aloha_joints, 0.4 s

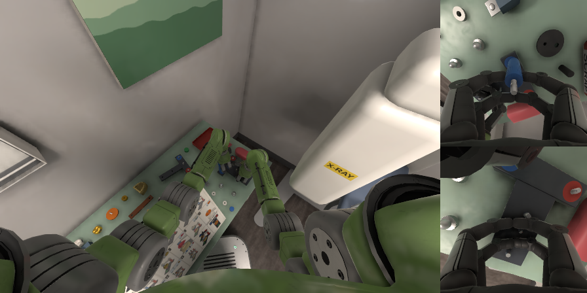R joints 3 -18 47 52 37 -88 41, 474 -170 817, 14 18 -97, 93 -35 7, 0, tips 18 -7 130, 18 6 129, -18 7 128, -18 -5 127. L joints -30 20 25 42 152 102 14, 520 -80 879, 1 -8 -100, 96 27 -2, 19, tips 18 17 131, 18 -17 131, -18 -4 126, -18 9 126. Torso joints 846. Base. Head -7 56. Camera 103 -9 1681, 56 -7 -83, -12 -99 0
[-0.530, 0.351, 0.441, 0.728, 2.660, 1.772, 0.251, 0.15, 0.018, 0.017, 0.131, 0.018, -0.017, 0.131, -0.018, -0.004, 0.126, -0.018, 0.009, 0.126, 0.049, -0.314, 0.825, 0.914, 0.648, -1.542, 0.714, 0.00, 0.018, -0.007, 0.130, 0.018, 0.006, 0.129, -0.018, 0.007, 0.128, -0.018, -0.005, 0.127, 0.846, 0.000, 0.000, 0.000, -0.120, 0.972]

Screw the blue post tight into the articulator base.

[-0.535, 0.325, 0.515, 0.661, 2.662, 1.820, -0.709, 0.03, 0.018, 0.008, 0.126, 0.018, -0.005, 0.124, -0.018, -0.007, 0.125, -0.018, 0.006, 0.125, 0.025, -0.219, 0.798, 0.815, 0.638, -1.591, 0.807, 0.00, 0.018, -0.006, 0.129, 0.018, 0.004, 0.129, -0.018, 0.005, 0.129, -0.018, -0.005, 0.128, 0.845, 0.000, 0.000, 0.000, -0.119, 0.972]
